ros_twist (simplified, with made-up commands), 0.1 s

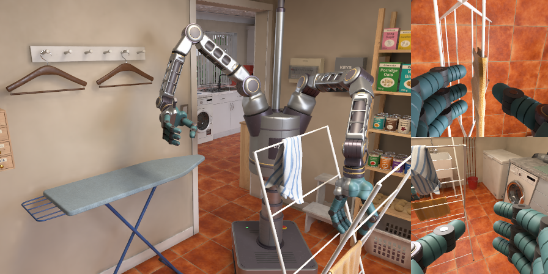R 537 -584 1242, 85 39 -34, 42 -91 1, 50, tips 0 -41 232, 37 37 234, 0 38 235, -37 38 235. L 865 168 909, 8 7 -99, 70 71 11, 45, tips 0 38 232, 37 -36 235, 0 -36 235, -37 -36 235. Camera 2117 -471 1646, -97 0 -25, 0 100 -1

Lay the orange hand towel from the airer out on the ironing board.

right_twist: {linear: {x: 0.000, y: 0.000, z: 0.000}, angular: {x: 0.00, y: 0.00, z: 0.00}}
right_gripper: {position: 0.051}
right_thumb: {thumb_x: 0.000, thumb_y: 0.000, thumb_z: 0.000}
right_index: {index_x: 0.000, index_y: 0.000, index_z: 0.000}
right_middle: {middle_x: 0.000, middle_y: 0.000, middle_z: 0.000}
right_ring: {ring_x: 0.000, ring_y: 0.000, ring_z: 0.000}
left_twist: {linear: {x: 0.022, y: 0.021, z: -0.103}, angular: {x: 0.00, y: 0.00, z: 0.00}}
left_gripper: {position: 0.046}
left_thumb: {thumb_x: 0.000, thumb_y: 0.000, thumb_z: 0.000}
left_index: {index_x: 0.000, index_y: 0.000, index_z: 0.000}
left_middle: {middle_x: 0.000, middle_y: 0.000, middle_z: 0.000}
left_ring: {ring_x: 0.000, ring_y: 0.000, ring_z: 0.000}
